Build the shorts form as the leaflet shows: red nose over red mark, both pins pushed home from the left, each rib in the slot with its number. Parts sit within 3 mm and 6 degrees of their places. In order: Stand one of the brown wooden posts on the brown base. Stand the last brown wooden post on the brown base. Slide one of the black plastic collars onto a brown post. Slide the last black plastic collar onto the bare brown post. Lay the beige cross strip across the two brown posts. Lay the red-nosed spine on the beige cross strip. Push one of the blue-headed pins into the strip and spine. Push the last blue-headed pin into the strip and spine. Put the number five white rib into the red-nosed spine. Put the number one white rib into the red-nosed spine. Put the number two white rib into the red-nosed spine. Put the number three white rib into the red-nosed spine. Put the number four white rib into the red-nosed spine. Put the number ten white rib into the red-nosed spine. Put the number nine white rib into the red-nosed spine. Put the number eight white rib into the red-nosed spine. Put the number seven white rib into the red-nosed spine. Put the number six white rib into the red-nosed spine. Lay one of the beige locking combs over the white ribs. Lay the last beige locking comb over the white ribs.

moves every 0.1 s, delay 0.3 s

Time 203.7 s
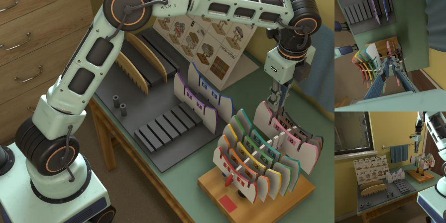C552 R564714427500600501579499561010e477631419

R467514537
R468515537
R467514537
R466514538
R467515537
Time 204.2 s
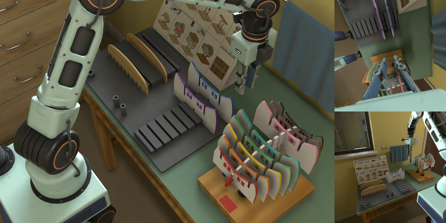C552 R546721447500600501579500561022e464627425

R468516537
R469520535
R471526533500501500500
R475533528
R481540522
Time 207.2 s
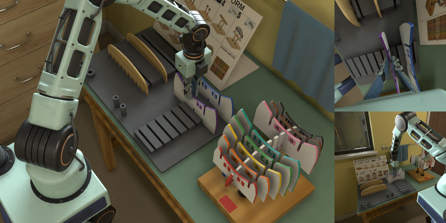C552 R514772481499600500580501560006e457644449

hold
hold
R500494500
R500487500
R500476499
R501467497
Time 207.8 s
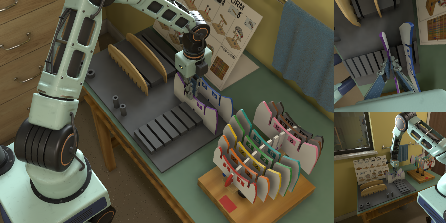C552 R514772481499600500580501560005e457644449

R504457494
R507451491
R512450486
R515452481
R519455475
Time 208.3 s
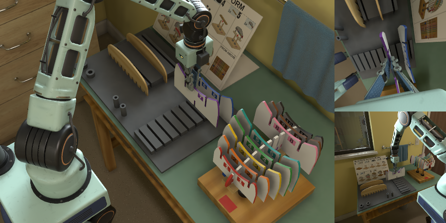C552 R515758480499600500580501560005e453636444

R522458471
R524462469
R526466466
R527468465
R527468465
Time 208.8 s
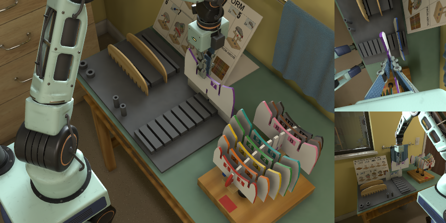C552 R524732468499600500580500561005e453626431

R527468465
R527469465
R527468464
R527469465e515503493
R527468464
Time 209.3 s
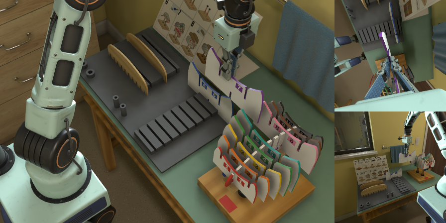C552 R539714450499600500580501561005e458623423

R527470465
R527475465
R526483467
R522498473
R517512478
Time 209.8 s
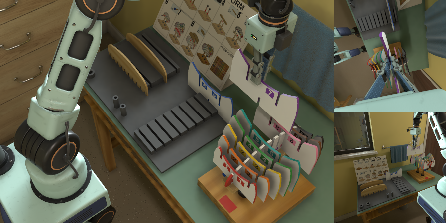C552 R554696431499600500580501561005e468624417

R511524486
R506530492
R503525497
R501517499
hold
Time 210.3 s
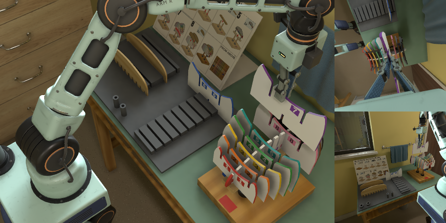C552 R565697417499600501580501561005e478629414

R500502500
hold
hold
R499503500
R499507500500499500500
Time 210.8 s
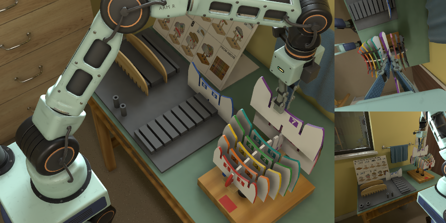C552 R566706416499600500580500561005e479630415

R500509500
R500510499500500499500
R500511499
R500511500
R500515501
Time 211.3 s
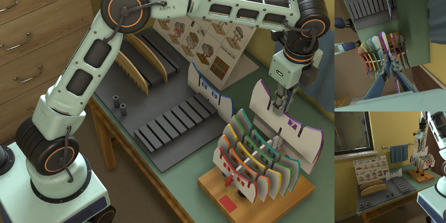C552 R566709416499600500579500561005e479630415

R500520500
R500522500
R500521500e504506506
R500517500
R500512500
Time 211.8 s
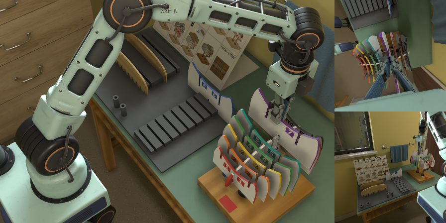C552 R566718416500600500579500561005e479631416

R500511500
R500514500
R500514500
R500511500
R500506500
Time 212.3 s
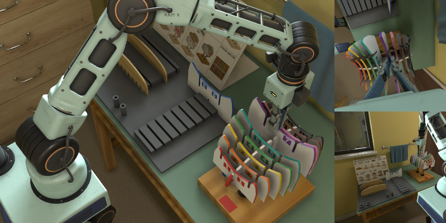C552 R566726416500600501579500561005e481633418

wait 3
R500500500500500500510
R500500500500500500504
R500497500
R500491500
R500482501
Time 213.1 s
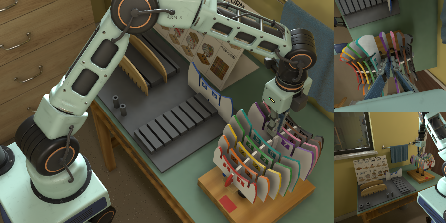C552 R566730416500600501579500561005e482634419

R499472501
R498466505
R495463511499500500500
R491469520498500499500
R486481529498500499500
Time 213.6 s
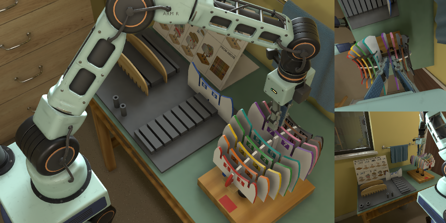C552 R565721417500600501579500561010e480632418

R483498536497500499512
R481512541497500498500
R479519545497500498500e481502523
R479522546497500498500
R480523545497500498500
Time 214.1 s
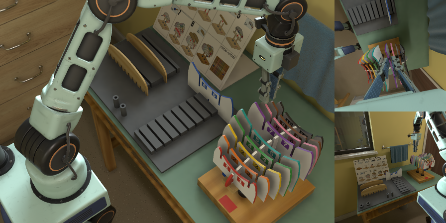C552 R559711431502600497579500561017e472628420

R479524544497500498500
R478524545497500498500
R480523545497500498500
R480523544497500498500
R480525544497500497500
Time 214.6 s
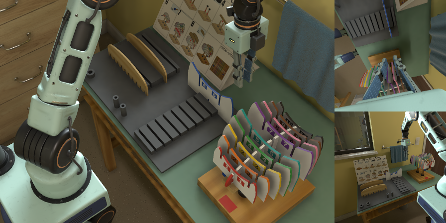C552 R546724455506599491579501561022e462631432

R481530541498500498500
R484536534498500498500
R489539524
R493537515500500499500
R497530507
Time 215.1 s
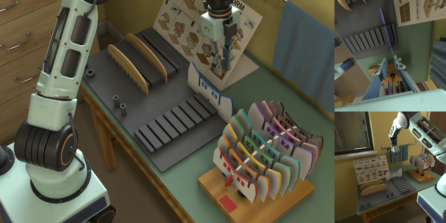C552 R535738478510598484580501560022e456640446

R499521502
R499511501
R500504500
R500500500500500500500
hold
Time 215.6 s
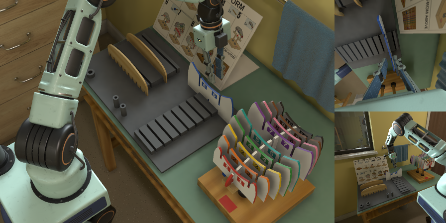C552 R532755484511598483580501560022e456649453

hold
R500505500
R500511500
R500519500
R501523500
